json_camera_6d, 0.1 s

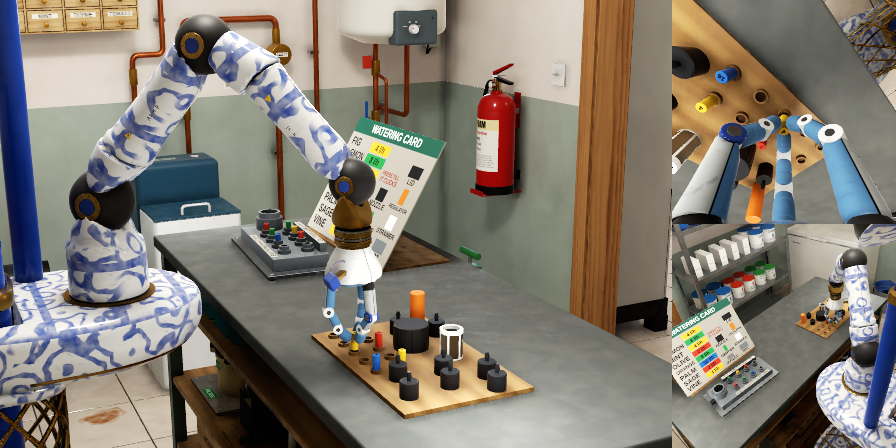R 30 177 1595, 2 97 26, -60 -20 77, 9, tips 0 -12 147, 10 6 147, -12 7 147. Base. Camera 620, -2 -97 -25
{"arm": {"position": [0.030, 0.177, 1.595], "rotation": [-0.798, 0.170, -0.578, -0.602, -0.196, 0.774], "gripper": 0.009, "thumb": [0.000, -0.012, 0.147], "index": [0.010, 0.006, 0.147], "middle": [-0.012, 0.007, 0.147]}, "base": [0.000, 0.000, 0.000]}

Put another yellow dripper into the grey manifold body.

{"arm": {"position": [0.026, 0.157, 1.613], "rotation": [-0.795, 0.170, -0.582, -0.606, -0.195, 0.771], "gripper": 0.000, "thumb": [0.000, -0.004, 0.143], "index": [-0.001, -0.001, 0.141], "middle": [-0.002, 0.001, 0.141]}, "base": [0.000, 0.000, 0.000]}
